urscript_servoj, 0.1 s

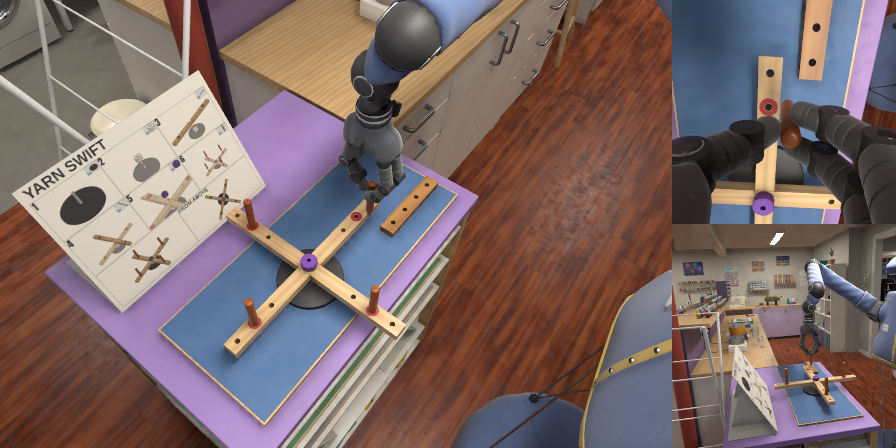R joints 130 21 -120 111 -65 30 2, 685 -41 171, -1 -2 -100, -100 10 1, 3, tips 0 -14 176, 15 14 178, -15 11 178. Torso joints 591. Camera 408 523 908, 31 -50 -81, -85 -53 0
servoj([2.2651, 0.3646, -2.0872, 1.9416, -1.1363, 0.5194, 0.0422])
rq_move(249)
set_thumb([0.000, -0.014, 0.176])
set_index([0.015, 0.014, 0.178])
set_middle([-0.015, 0.011, 0.178])
set_torso([0.591])

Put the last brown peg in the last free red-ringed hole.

servoj([2.2634, 0.3632, -2.0873, 1.9369, -1.1355, 0.5188, 0.0398])
rq_move(255)
set_thumb([0.000, -0.012, 0.176])
set_index([0.015, 0.012, 0.178])
set_middle([-0.015, 0.010, 0.178])
